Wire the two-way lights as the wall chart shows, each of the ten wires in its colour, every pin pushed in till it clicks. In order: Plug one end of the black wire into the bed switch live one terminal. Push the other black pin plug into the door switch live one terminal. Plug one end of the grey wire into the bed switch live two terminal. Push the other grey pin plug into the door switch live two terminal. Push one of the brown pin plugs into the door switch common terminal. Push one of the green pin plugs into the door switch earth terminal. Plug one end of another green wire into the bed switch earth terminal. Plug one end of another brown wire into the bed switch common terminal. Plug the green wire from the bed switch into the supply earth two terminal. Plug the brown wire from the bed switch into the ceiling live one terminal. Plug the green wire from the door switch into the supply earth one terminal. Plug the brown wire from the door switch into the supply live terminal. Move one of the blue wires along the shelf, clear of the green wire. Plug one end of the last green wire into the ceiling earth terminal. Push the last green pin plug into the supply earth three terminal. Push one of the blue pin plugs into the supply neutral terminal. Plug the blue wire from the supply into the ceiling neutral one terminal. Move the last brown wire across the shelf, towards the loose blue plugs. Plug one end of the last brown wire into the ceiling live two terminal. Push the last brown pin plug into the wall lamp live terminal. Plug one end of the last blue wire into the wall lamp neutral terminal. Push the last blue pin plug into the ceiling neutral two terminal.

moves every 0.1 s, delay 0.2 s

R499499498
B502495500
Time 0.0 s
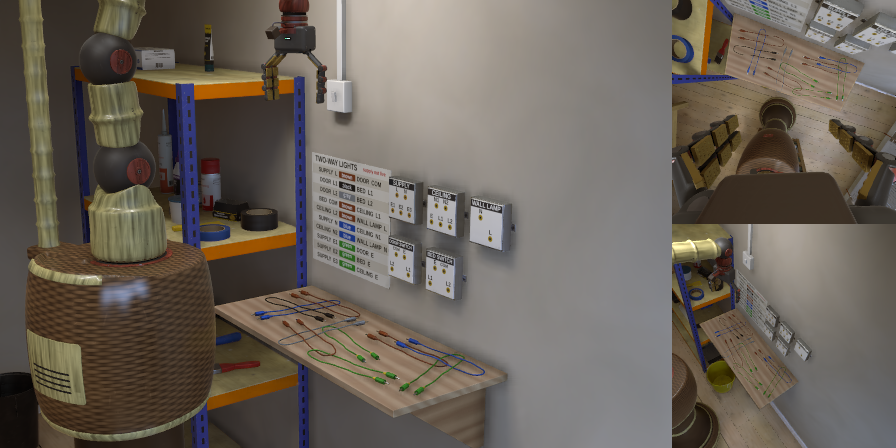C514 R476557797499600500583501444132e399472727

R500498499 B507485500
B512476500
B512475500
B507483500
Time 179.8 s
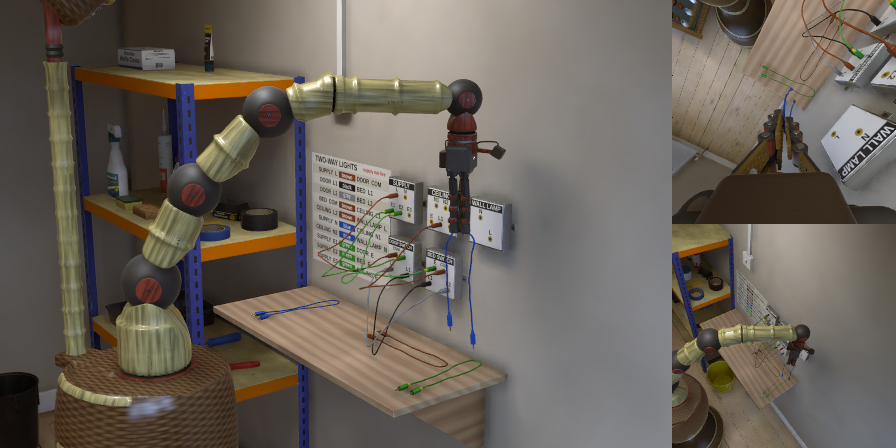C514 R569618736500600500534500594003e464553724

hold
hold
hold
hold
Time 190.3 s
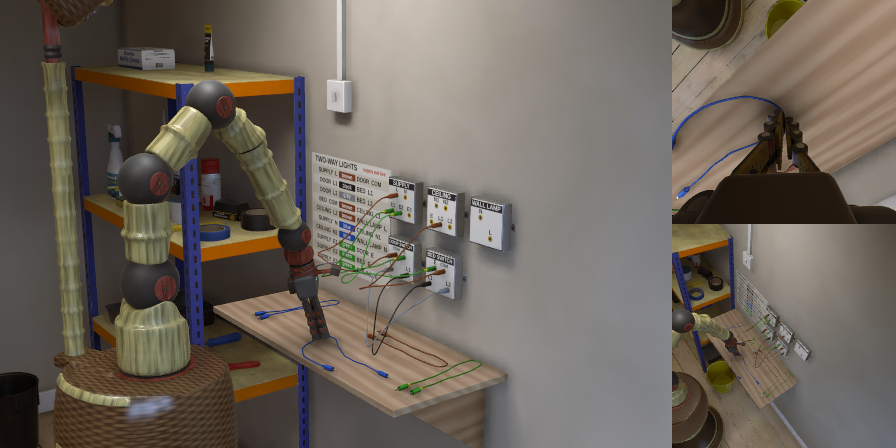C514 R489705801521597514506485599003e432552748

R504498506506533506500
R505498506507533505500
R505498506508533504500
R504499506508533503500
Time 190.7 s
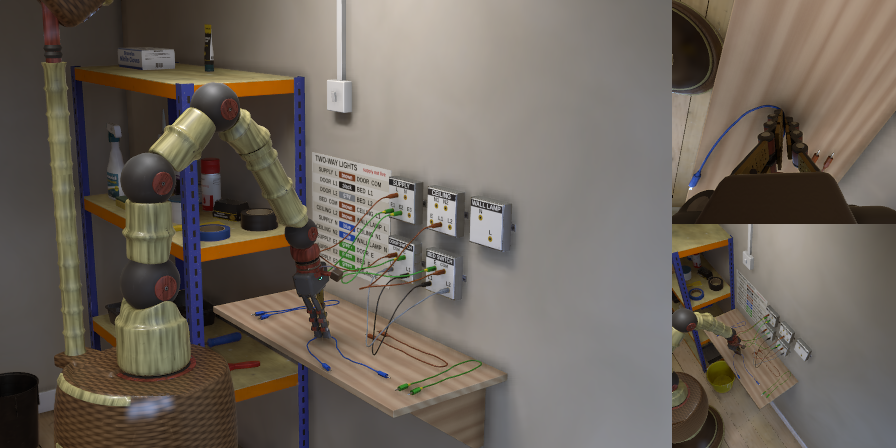C514 R492705804518598512551480583003e433553750

R504499506508531502500
R503498505507524501500
R502498503505516500500
R501498500502508500500
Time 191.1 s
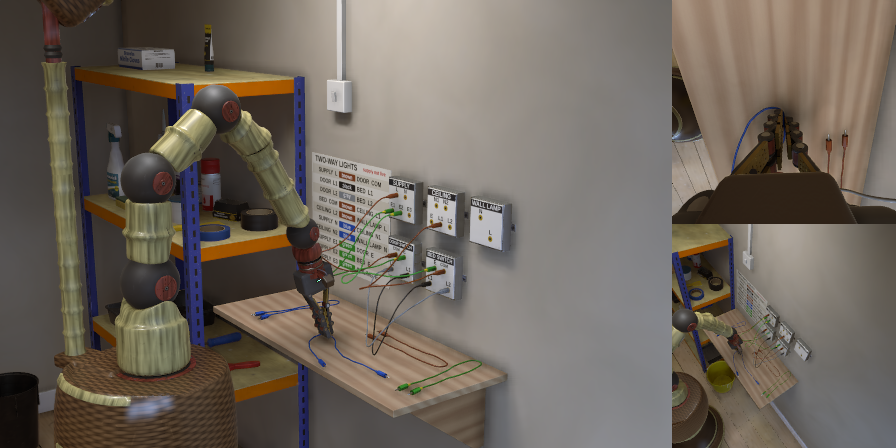C514 R493705807520597514584475549003e434555751

hold
hold
hold
R500499499500500500517
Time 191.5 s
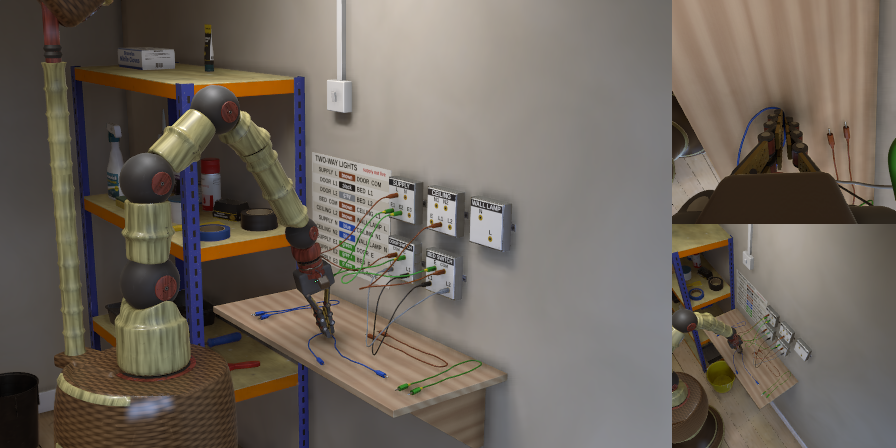C514 R494705807522597514588474539003e434555751

hold
hold
hold
hold
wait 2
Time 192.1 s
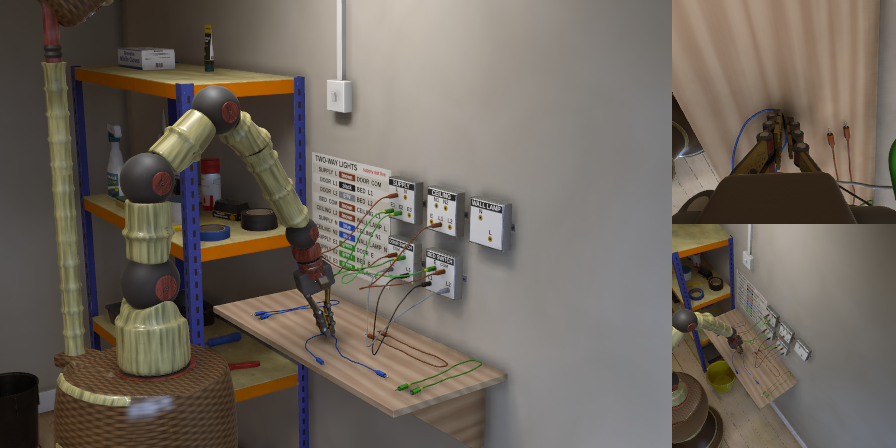C514 R494705807522597514588474539008e434555751

hold
R499494499
R499487499
R493483495
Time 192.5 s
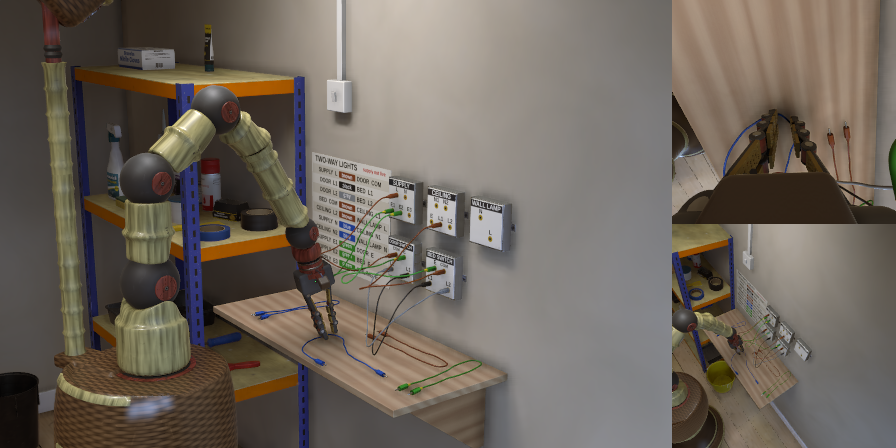C514 R494705807522597514588474539020e434555751

R482486486
R470493479500501500500
R463503474500503500500
R467499477500510501500
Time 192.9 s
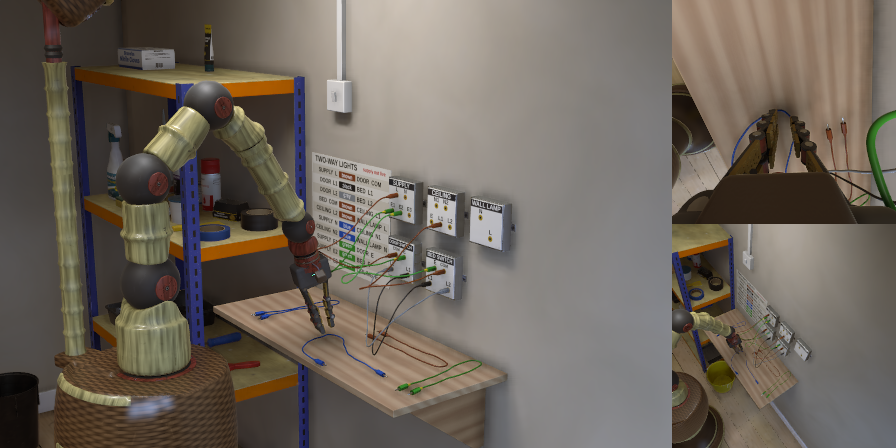C514 R491700805522597514588474539020e429552746

R480482485500519502500
R492463493500528502500
R498453497500533503500
R501447499500536503500
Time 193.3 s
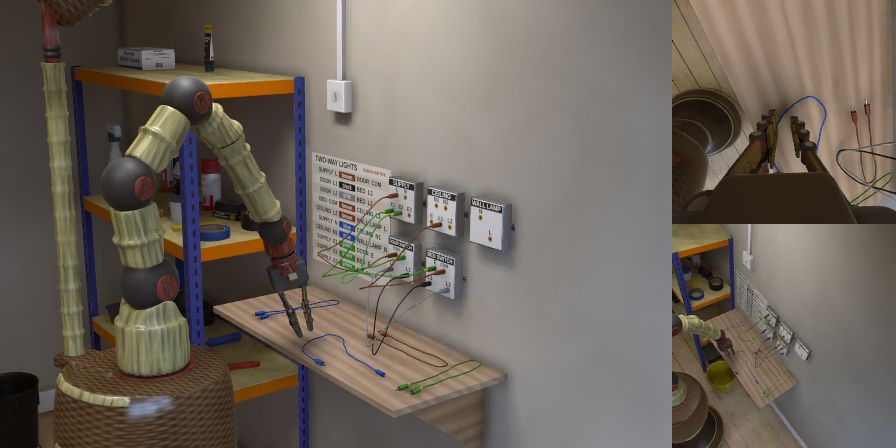C514 R478697796523597511593475526020e419548738

R501446499500538503500
R504448496500539503500
R507451492500539503500
R513456485501540503500
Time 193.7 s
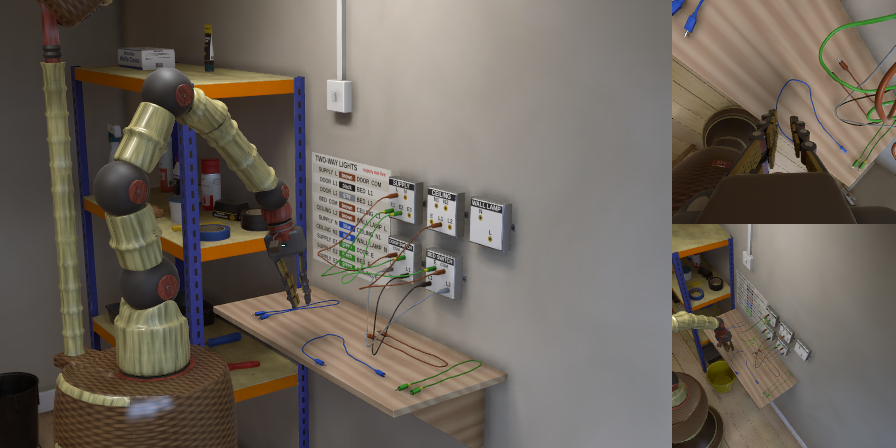C514 R477677795523597500595478477020e411544731

R520463477502541503500
R527471470502540502510
R532477466501539502500
R533481464502538502500
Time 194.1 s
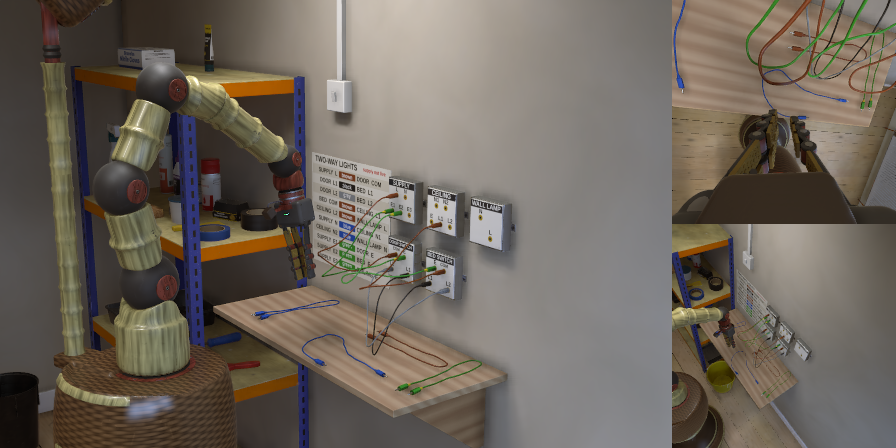C514 R482659790516598490567482428020e410541727

R534483463502537501500
R533483462501537500500
R533483463501537500500
R533483463502537499500
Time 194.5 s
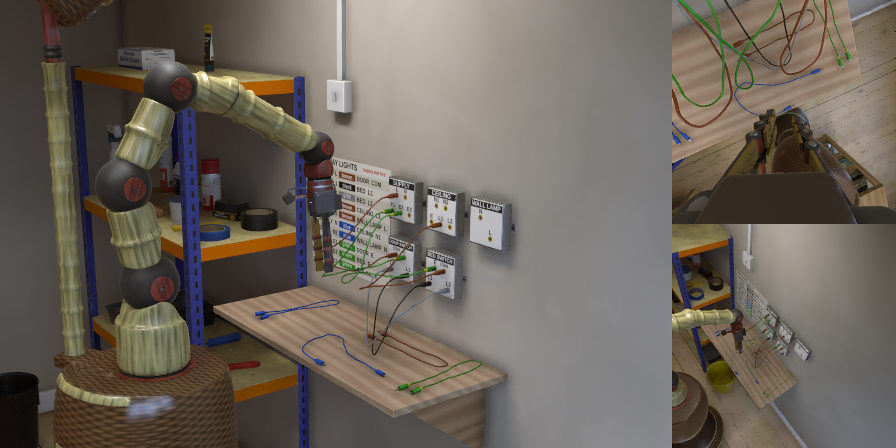C514 R496651775506599487519486403030e414540727

R534485463502537499500
R533489464501537499500
R532497464501538499500
R531507465501539498500
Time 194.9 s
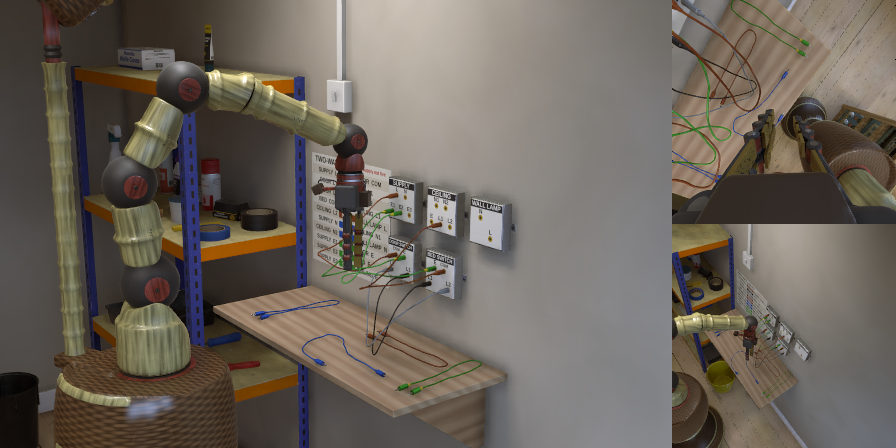C514 R510645760498599489465489407030e421541726

R530516467501538497500
R528523468501537497500
R527528470501537497500
R525531471500537497500
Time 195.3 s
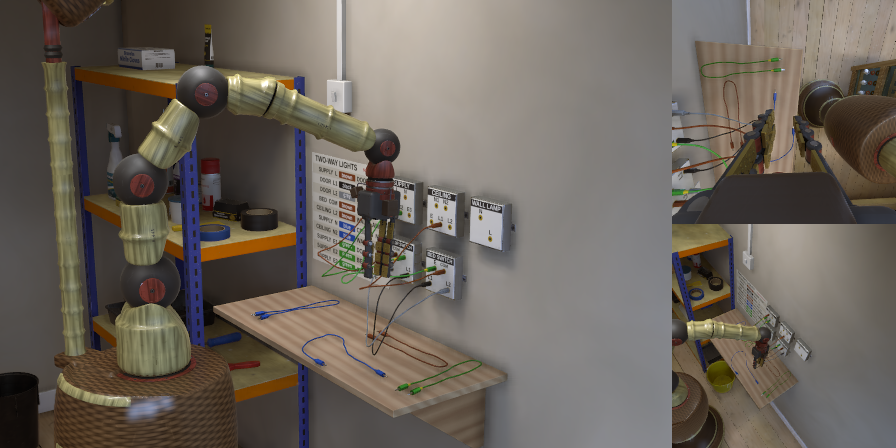C514 R524647745494600493420491441030e432543725

R524533474500537497500
R520537479500537497500
R513542486500537497500
R506545493499536497500
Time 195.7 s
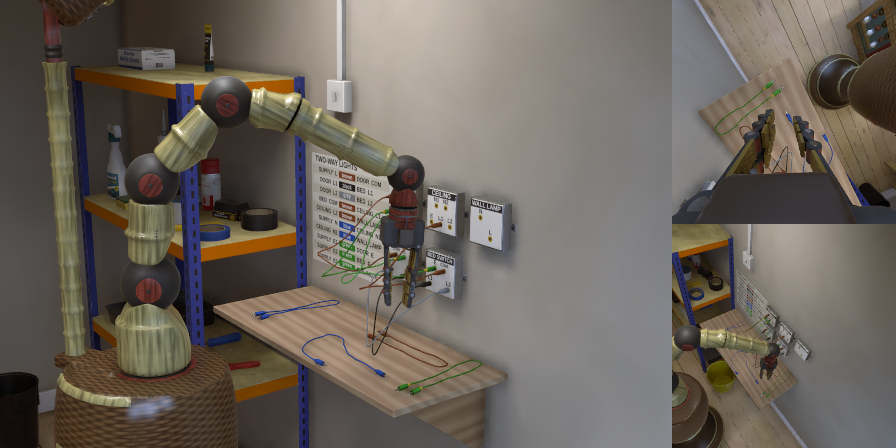C514 R536661733494600497401494492030e445549722

R501546498499535496500
R499544500499533496500
R498541501499529497500
R499532501499523498500
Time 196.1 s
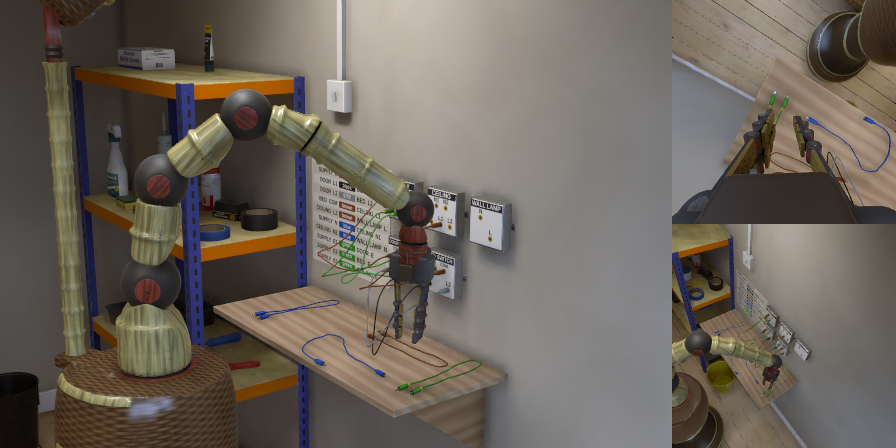C514 R541680729496600499410497544030e454555721

R498522501500516499500
R499510500500509499500
R498503500500504499500
hold
